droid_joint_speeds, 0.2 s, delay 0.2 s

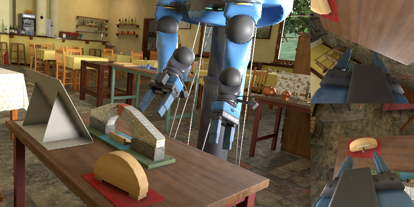R joints -55 36 89 -29 -91 35, 527 245 1024, 67 13 -73, 20 -98 0, 64. L joints 33 -12 144 0 -104 -122, 357 395 935, 40 26 -88, -91 4 -41, 64. Torso joints 643. Base. Camera 1118 947 1227, -64 -74 -20, -77 64 8

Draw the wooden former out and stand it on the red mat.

done
